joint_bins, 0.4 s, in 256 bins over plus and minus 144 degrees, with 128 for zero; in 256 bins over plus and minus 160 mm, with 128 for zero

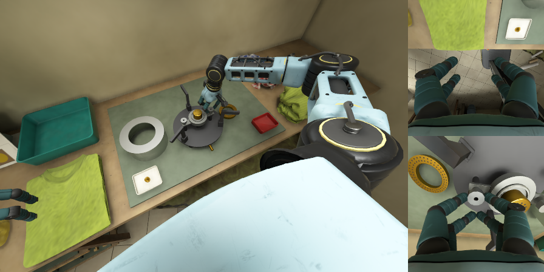R joints 69 66 -85 99 74 -69 -58, 499 -328 131, 17 2 -98, -6 100 1, 24, tips 19 -20 131, 19 20 132, -19 8 128, -19 -7 127. L joints 98 84 -84 132 -79 98 -48, 346 293 314, 0 -2 -100, -11 -99 2, 62, tips 19 39 131, 19 -39 131, -19 -39 131, -19 39 131. Torso joints 780. Base. Head -34 59. Camera 109 -38 665, 43 -29 -86, -56 -83 0

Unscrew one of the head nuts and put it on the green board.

127 123 130 125 123 116 174 75 128 125 128 128 132 128 128 134 129 128 122 129 128 128 128 128 128 128 128 142 128 128 128 128 128 128 128 128 128 128 128 128 128 128 128 128 128 128
